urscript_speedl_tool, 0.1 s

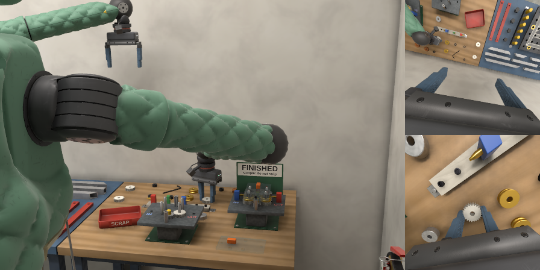R 0 703 1676, 0 100 0, -85 0 52, 38. L -304 178 1759, 0 100 0, -98 0 19, 110. Base. Camera 718, -1 26 97, 100 3 0

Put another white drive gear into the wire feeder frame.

speedl(in_tool([0.000, 0.000, 0.000, 0.00, 0.00, 0.00]), a=5) # right
rq_move(255) # right
speedl(in_tool([0.000, 0.000, 0.000, 0.00, 0.00, 0.00]), a=5) # left
rq_move(0) # left
set_base([0.000, 0.000, 0.00])
